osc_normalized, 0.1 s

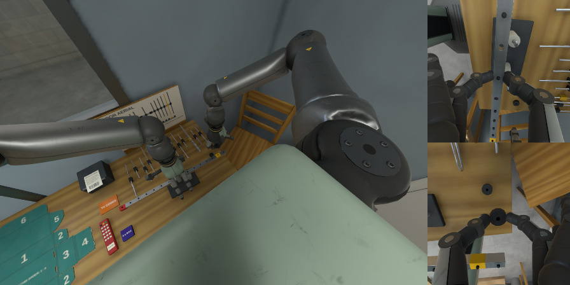R 418 -288 125, 0 -5 -100, 0 -100 5, 21, tips 0 -21 145, 23 90 138, 0 18 147, -23 90 139. L 374 -44 155, -6 0 -100, 99 -8 -6, 9, tips 0 14 144, 23 -89 140, 0 -13 146, -23 -78 145. Base. Camera 112 -44 761, 43 -32 -84, -59 -81 0

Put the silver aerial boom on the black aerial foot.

[0.000, 0.000, 0.000, 0.000, 0.000, 0.000, 0.90, 0.000, 0.000, 0.000, 0.000, 0.000, 0.000, 0.000, 0.000, 0.000, 0.000, 0.000, 0.000, 0.041, -0.002, -0.006, -0.007, -0.006, -0.001, 1.00, 0.000, 0.000, 0.000, 0.000, 0.000, 0.000, 0.000, 0.000, 0.000, 0.000, 0.000, 0.000, 0.000, 0.000, 0.000]
